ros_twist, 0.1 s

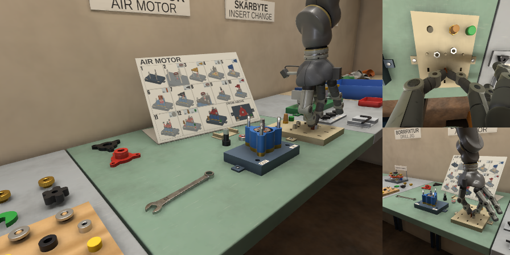R 486 -277 52, 0 -9 -100, -2 -100 9, 0, tips 0 -11 175, 30 110 168, 0 10 177, -30 107 170. Base. Camera 180 424 250, 76 -58 -28, -62 -78 -7

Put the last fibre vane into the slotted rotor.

twist: {linear: {x: 0.000, y: 0.001, z: 0.004}, angular: {x: 0.00, y: 0.00, z: 0.00}}
gripper: {position: 0.000}
thumb: {thumb_x: 0.000, thumb_y: 0.000, thumb_z: 0.000}
index: {index_x: 0.000, index_y: -0.021, index_z: 0.011}
middle: {middle_x: 0.000, middle_y: 0.000, middle_z: 0.000}
ring: {ring_x: 0.000, ring_y: -0.029, ring_z: 0.021}
cmd_vel: {linear: {x: 0.000, y: 0.000}, angular: {z: 0.00}}
